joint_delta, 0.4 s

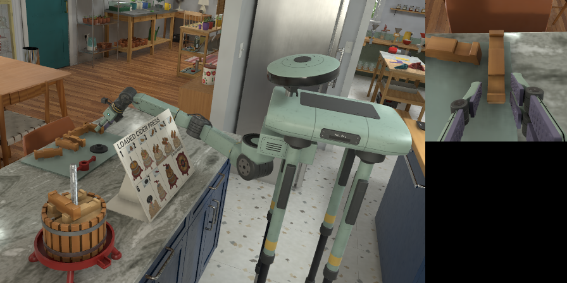R joints 42 91 -71 48 -110 68 12, 1013 -248 46, 60 -8 -80, -13 -99 0, 38. Torso joints 618. Base. Camera 191 1308 808, 15 -90 -41, -97 -22 13

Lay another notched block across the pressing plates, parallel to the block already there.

R500500500500500500500462 B500500500
